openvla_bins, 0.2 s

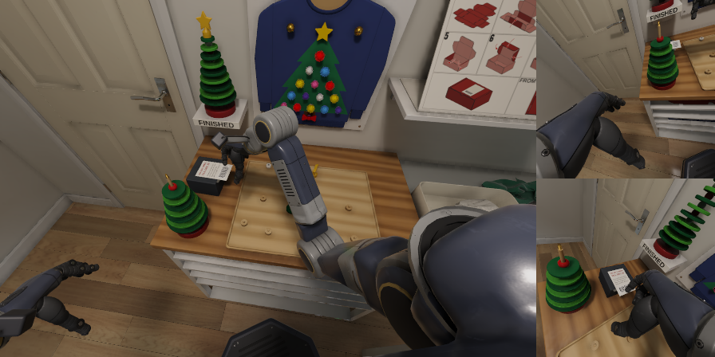R -105 -23 612, -24 72 65, -51 -66 55, 42, tips 15 7 125, 15 86 126, 7 43 74, -10 40 65, -22 39 57. L -364 238 438, 24 55 80, 37 71 -60, 96, tips 15 12 123, 21 -106 124, 4 -106 125, -13 -107 122, -28 -104 102. Base. Head -22 50. Camera 656, 0 -64 -77

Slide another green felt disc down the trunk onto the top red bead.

161 133 146 125 121 128 113 128 128 128 128 128 128 128 128 128 128 128 128 128 128 129 128 128 128 128 128 128 255 128 128 128 128 128 128 128 128 128 128 128 128 128 128 128 128 128 128 128 128
